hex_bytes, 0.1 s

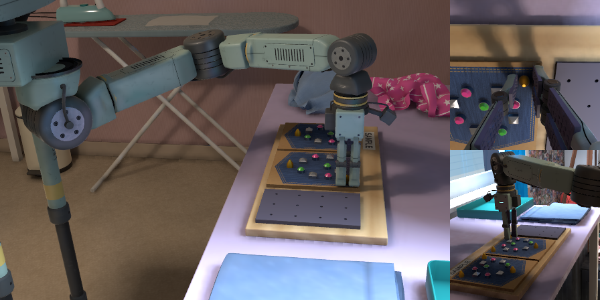R 219 509 1004, 0 100 0, -21 0 -98, 21. Camera 556, -2 40 91, 100 6 0

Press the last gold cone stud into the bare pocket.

7FA8027C0800800800D3E
